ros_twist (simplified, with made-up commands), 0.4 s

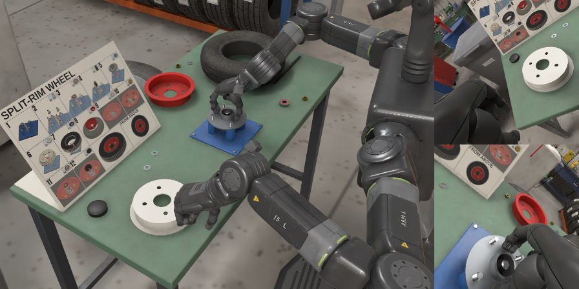R 496 -66 76, 1 -2 -100, 98 -18 1, 57, tips 15 11 124, 24 82 125, 7 83 125, -10 39 64, -21 39 59. L 372 417 167, 0 0 -100, -100 1 0, 19, tips 15 -23 125, 15 -70 125, 6 -43 74, -10 -40 66, -21 -40 60. Base. Camera 92 984 940, 29 -69 -66, -92 -38 0

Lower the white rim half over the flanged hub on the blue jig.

right_twist: {linear: {x: -0.001, y: 0.001, z: 0.065}, angular: {x: 0.00, y: 0.00, z: 0.00}}
right_gripper: {position: 0.057}
right_thumb: {thumb_x: 0.000, thumb_y: 0.000, thumb_z: 0.000}
right_index: {index_x: 0.000, index_y: 0.000, index_z: 0.000}
right_middle: {middle_x: 0.000, middle_y: 0.000, middle_z: 0.000}
right_ring: {ring_x: 0.000, ring_y: 0.002, ring_z: 0.002}
right_little: {little_x: 0.000, little_y: 0.000, little_z: 0.000}
left_twist: {linear: {x: 0.000, y: 0.000, z: 0.000}, angular: {x: 0.00, y: 0.00, z: 0.00}}
left_gripper: {position: 0.018}
left_thumb: {thumb_x: 0.000, thumb_y: 0.000, thumb_z: 0.000}
left_index: {index_x: 0.000, index_y: 0.000, index_z: 0.000}
left_middle: {middle_x: 0.000, middle_y: 0.000, middle_z: 0.000}
left_ring: {ring_x: 0.000, ring_y: 0.000, ring_z: 0.000}
left_little: {little_x: 0.000, little_y: 0.000, little_z: 0.000}
cmd_vel: {linear: {x: 0.000, y: 0.000}, angular: {z: 0.000}}
